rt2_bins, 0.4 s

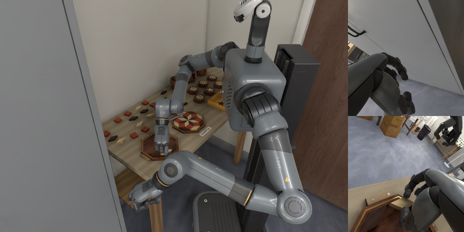R 394 27 30, 1 1 -100, 7 100 1, 9, tips 17 28 108, 25 62 109, 6 45 63, -13 42 57. L 446 364 106, 0 1 -100, -98 -18 -1, 13, tips 17 -26 108, 26 -67 109, 6 -44 74, -13 -40 67. Base. Camera 331 872 868, 2 -80 -59, -100 -1 -1

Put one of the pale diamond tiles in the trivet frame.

0 128 129 119 128 128 128 255 128 128 128 128 128 128 128 128 128 128 128 128 128 128 128 128 128 128 221 128 128 128 128 128 128 128 128 128 128 128 128 128 128 128
